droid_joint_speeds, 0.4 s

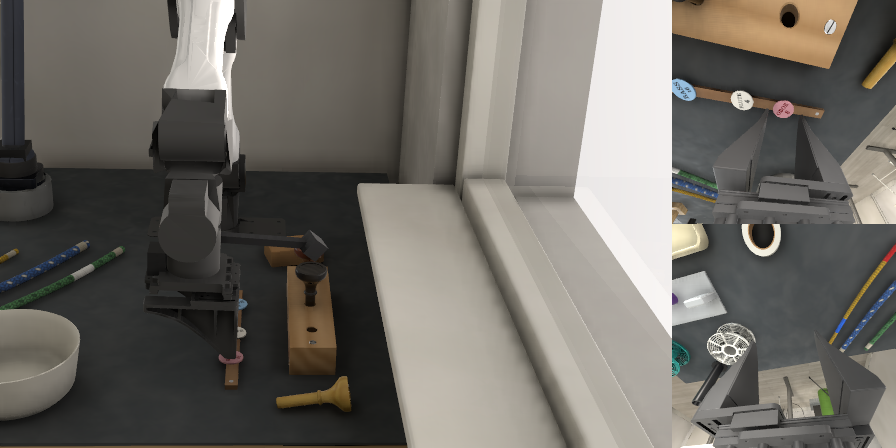R joints 0 24 74 81 89 1, 399 -296 127, 2 1 -100, 2 100 1, 75. L joints 1 24 95 60 88 -89, 430 333 31, 0 -4 -100, 100 0 0, 40. Camera 1426 370 628, -91 7 -41, 6 100 4

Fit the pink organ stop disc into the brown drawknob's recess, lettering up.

[0.00, 0.00, 0.00, 0.00, 0.00, 0.00, 0.00, 0.00, 0.00, 0.02, -0.03, 0.00, -0.01, 0.47]
